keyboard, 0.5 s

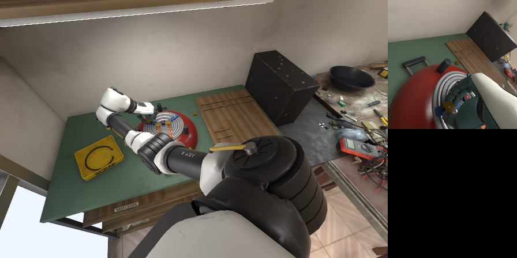R -229 602 546, 0 100 0, 80 0 60, 17, tips 16 30 124, 24 63 125, 6 62 125, -10 43 56, -22 42 51. Base. Head -51 51. Camera 732, 0 78 63, 100 0 0

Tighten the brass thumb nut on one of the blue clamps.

> r4 s1 q49 z10 thumb -1 -8 1 index 0 7 1 middle 0 6 1 ring 0 -1 3 little 0 -1 3
